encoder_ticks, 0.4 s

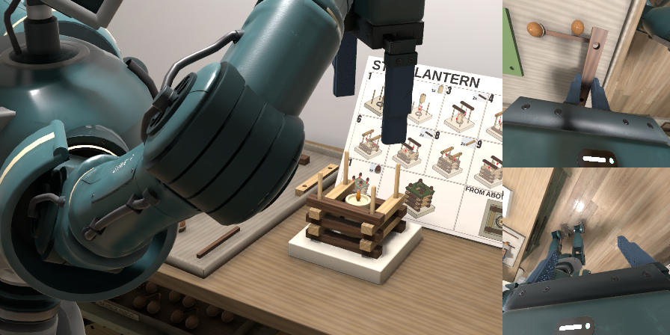R joints 158 55 -114 102 -45 115 -130, 312 -279 507, 0 0 -100, 0 -100 0, 110. L joints 58 120 -95 138 75 -58 -31, 167 432 93, -1 1 -100, -80 -59 0, 19. Torso joints 443. Base. Camera 17 -953 799, 23 87 -44, 96 -26 -1
3850,2671,756,3211,1535,3357,563,110,2711,3411,970,3624,2896,1390,1697,19,443,0,0,2048

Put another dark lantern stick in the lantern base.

3851,2671,756,3209,1536,3358,563,110,2767,3245,1159,3594,3008,1184,1820,0,442,0,0,2048
